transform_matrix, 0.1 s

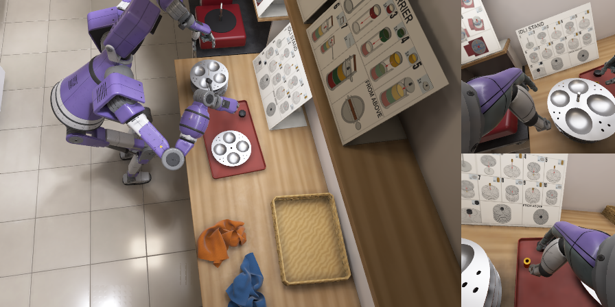R 556 -175 65, 17 39 -90, 91 -40 0, 21, tips 15 21 124, 15 71 125, 6 43 74, -10 40 65. L 483 93 184, 2 -28 -96, -100 -5 0, 51, tips 15 -2 124, 15 -92 126, 6 -44 74, -10 -40 66. Base. Camera 245 -1101 1551, 16 41 -90, 97 -22 7
right matrix: 0.365 0.915 0.174 0.556 0.825 -0.404 0.394 -0.175 0.431 0.000 -0.902 0.065; gripper: 0.021; thumb: 0.015 0.021 0.124; index: 0.015 0.071 0.125; middle: 0.006 0.043 0.074; ring: -0.010 0.040 0.065
left matrix: 0.050 -0.999 0.018 0.483 -0.960 -0.053 -0.275 0.093 0.276 -0.003 -0.961 0.184; gripper: 0.051; thumb: 0.015 -0.002 0.124; index: 0.015 -0.092 0.126; middle: 0.006 -0.044 0.074; ring: -0.010 -0.040 0.066
base: 0.000 0.000 0.000

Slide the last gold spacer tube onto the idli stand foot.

right matrix: 0.365 0.915 0.174 0.557 0.825 -0.404 0.395 -0.173 0.431 0.000 -0.902 0.061; gripper: 0.018; thumb: 0.015 0.023 0.124; index: 0.015 0.068 0.125; middle: 0.006 0.043 0.075; ring: -0.010 0.040 0.067
left index: 0.015 -0.092 0.125; middle: 0.006 -0.044 0.075
